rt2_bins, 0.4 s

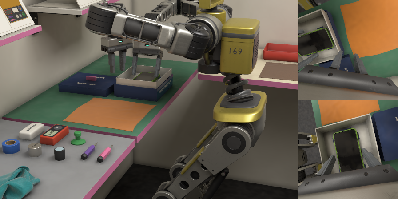R 300 -43 72, 0 41 -91, 100 -1 -1, 82. L 361 94 123, 0 0 -100, 50 86 0, 35. Base. Camera -311 1713 639, 30 -89 -34, -95 -32 0

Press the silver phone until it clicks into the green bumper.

0 128 128 128 128 128 128 161 128 128 128 128 128 128 174 128 128 128
